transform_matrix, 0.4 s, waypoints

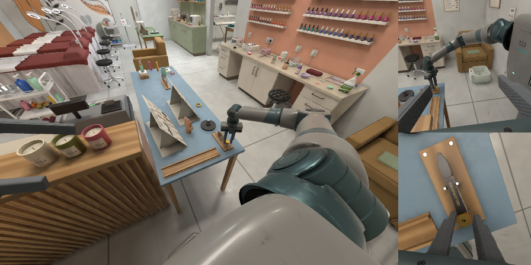R 476 -575 63, 0 0 -100, -67 -74 0, 33. L 399 76 576, -31 -88 -35, -95 29 10, 128. Base. Camera 119 -50 779, 55 -42 -72, -60 -80 0
right matrix: 0.742 -0.671 -0.004 0.476 -0.671 -0.742 0.002 -0.575 -0.004 0.001 -1.000 0.063; gripper: 0.033
left matrix: -0.016 -0.952 -0.307 0.399 -0.364 0.292 -0.885 0.076 0.931 0.097 -0.351 0.576; gripper: 0.128
base: 0.000 0.000 0.000

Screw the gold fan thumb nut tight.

right matrix: 0.763 -0.647 -0.005 0.477 -0.647 -0.763 0.003 -0.575 -0.006 0.001 -1.000 0.062; gripper: 0.019
left matrix: -0.017 -0.952 -0.307 0.399 -0.363 0.292 -0.885 0.076 0.932 0.097 -0.350 0.576
